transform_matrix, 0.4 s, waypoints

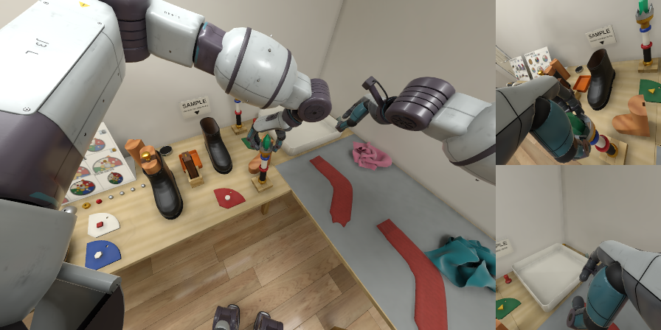R 702 -210 1119, 25 43 -87, 89 -45 4, 18, tips 24 31 133, 25 85 135, 9 55 93. L 618 41 1034, 1 0 -100, -12 -99 0, 45, tips 22 -22 153, 34 -88 155, 9 -86 154. Base. Camera 147 15 1503, 61 12 -78, 20 -98 0
right matrix: 0.372 0.894 0.249 0.702 0.786 -0.447 0.427 -0.210 0.493 0.037 -0.869 1.119; gripper: 0.018; thumb: 0.024 0.031 0.133; index: 0.025 0.085 0.135; middle: 0.009 0.055 0.093
left matrix: 0.993 -0.115 0.005 0.618 -0.115 -0.993 -0.003 0.041 0.006 0.002 -1.000 1.034; gripper: 0.045; thumb: 0.022 -0.022 0.153; index: 0.034 -0.088 0.155; middle: 0.009 -0.086 0.154
base: 0.000 0.000 0.000

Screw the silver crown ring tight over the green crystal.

right gripper: 0.019; middle: 0.009 0.054 0.092
left matrix: 0.843 -0.538 0.001 0.619 -0.538 -0.843 -0.002 0.040 0.002 0.001 -1.000 1.034; gripper: 0.030; thumb: 0.023 -0.042 0.149; index: 0.033 -0.076 0.153; middle: 0.008 -0.077 0.151
